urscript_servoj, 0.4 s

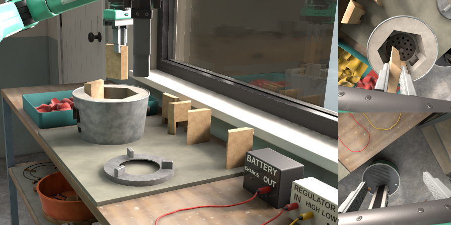R joints -22 136 38 107 -48 84 -141, 497 -293 399, 0 0 -100, 0 -100 0, 110. L joints 127 87 -107 108 99 -108 -13, 441 533 293, 0 0 -100, -58 -81 0, 20. Torso joints 623. Base. Camera 488 -933 507, 8 96 -28, 100 -7 3
servoj([-0.3873, 2.3821, 0.6650, 1.8655, -0.8304, 1.4669, -2.4587]) # right
rq_move(0) # right
servoj([2.2133, 1.5122, -1.8612, 1.8870, 1.7215, -1.8922, -0.2293]) # left
rq_move(210) # left
set_torso([0.623])
set_base([0.000, 0.000, 0.0000])

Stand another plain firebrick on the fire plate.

servoj([2.1954, 1.5282, -1.8396, 1.8316, 1.6881, -1.9063, -0.0091]) # left
rq_move(255) # left
set_base([0.000, 0.000, -0.0003])
